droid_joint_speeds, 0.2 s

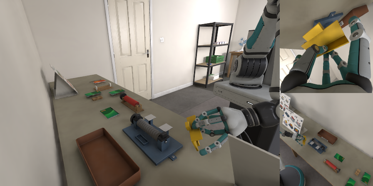R joints -52 27 131 -86 67 150, 492 175 111, 77 -50 -39, 38 -12 92, 2, tips 0 -7 146, 89 -29 145, 5 8 148, -7 8 147, -89 -29 145. Torso joints 606. Base. Camera 794 523 421, -23 -90 -36, -96 26 -6

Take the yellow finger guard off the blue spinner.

[-0.20, 0.37, -0.08, 0.09, 0.37, 0.57, 1.00, 0.000, 0.000, 0.000, 0.000, 0.000, 0.000, 0.000, 0.000, 0.000, 0.000, 0.000, 0.000, 0.000, 0.000, 0.000, 0.000, 0.000, 0.000, 0.00]
